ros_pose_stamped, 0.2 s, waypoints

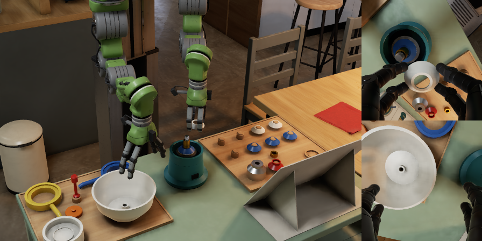R 493 -369 184, 0 0 -100, -14 99 0, 126, tips 18 -74 147, 18 74 147, -18 74 147, -18 -74 147. L 454 -106 205, 0 1 -100, -64 76 1, 42, tips 19 29 146, 18 -29 146, -18 -29 146, -18 29 146. Base. Camera 1540 -1131 1144, -64 56 -53, 65 76 2
right_pose: {position: {x: 0.4930, y: -0.3688, z: 0.1842}, orientation: {x: -0.072, y: 0.997, z: 0.001, w: 0.002}}
right_gripper: {position: 0.1261}
right_thumb: {thumb_x: 0.0184, thumb_y: -0.0739, thumb_z: 0.1467}
right_index: {index_x: 0.0184, index_y: 0.0737, index_z: 0.1467}
right_middle: {middle_x: -0.0184, middle_y: 0.0737, middle_z: 0.1467}
right_ring: {ring_x: -0.0184, ring_y: -0.0737, ring_z: 0.1467}
left_pose: {position: {x: 0.4540, y: -0.1065, z: 0.2050}, orientation: {x: 0.343, y: -0.939, z: -0.005, w: 0.000}}
left_gripper: {position: 0.0424}
left_thumb: {thumb_x: 0.0186, thumb_y: 0.0293, thumb_z: 0.1465}
left_index: {index_x: 0.0184, index_y: -0.0291, index_z: 0.1464}
left_middle: {middle_x: -0.0184, middle_y: -0.0291, middle_z: 0.1463}
left_ring: {ring_x: -0.0184, ring_y: 0.0294, ring_z: 0.1464}
base: {forward: 0.0000, left: 0.0000, turn_left: 0.000}

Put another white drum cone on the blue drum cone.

right_pose: {position: {x: 0.4933, y: -0.3683, z: 0.1841}, orientation: {x: -0.069, y: 0.998, z: 0.000, w: 0.001}}
right_ring: {ring_x: -0.0184, ring_y: -0.0736, ring_z: 0.1467}
left_pose: {position: {x: 0.4601, y: -0.1544, z: 0.1963}, orientation: {x: 0.345, y: -0.939, z: 0.000, w: -0.001}}
left_gripper: {position: 0.0277}
left_thumb: {thumb_x: 0.0184, thumb_y: 0.0238, thumb_z: 0.1454}
left_index: {index_x: 0.0184, index_y: -0.0224, index_z: 0.1452}
left_middle: {middle_x: -0.0184, middle_y: -0.0223, middle_z: 0.1454}
left_ring: {ring_x: -0.0184, ring_y: 0.0235, ring_z: 0.1453}
base: {forward: 0.0000, left: 0.0007, turn_left: 0.001}
